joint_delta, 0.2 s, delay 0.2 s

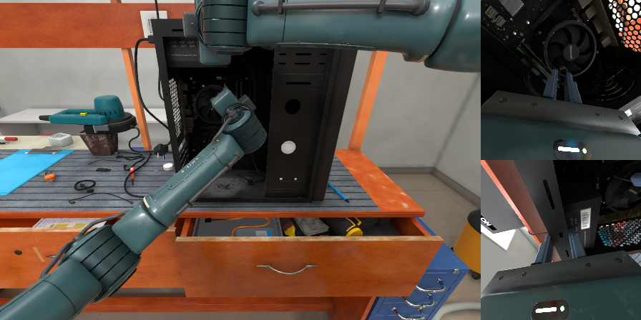R joints 126 9 -101 80 37 -51 -2, 631 73 1377, 96 29 0, 0 0 -100, 30. L joints 67 -2 -47 75 -27 -71 5, 703 30 1210, 98 18 -1, -11 61 79, 14. Torso joints 405. Base. Head 0 29. Camera 122 1 1360, 88 0 -48, 0 -100 0

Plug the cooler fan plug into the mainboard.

R502503502504503499499470 L489503497534496476492500
